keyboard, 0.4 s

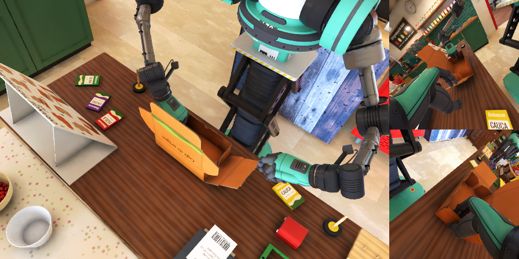R -17 827 640, -12 99 5, 83 12 -54, 2, tips 17 36 124, 21 54 124, 2 52 121, -10 43 55, -22 42 50. L 270 737 408, -24 96 17, 80 29 -52, 41, tips 16 -21 124, 24 -77 125, 6 -76 125, -10 -40 65, -22 -39 59. Base. Camera 1750, 5 80 60, 100 -6 0

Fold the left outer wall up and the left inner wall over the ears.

R> x2 L> a15 f47 w4 i2 e2 j3 z2 index 0 -1 0 middle 0 -1 0 ring -1 0 0 little 0 0 1
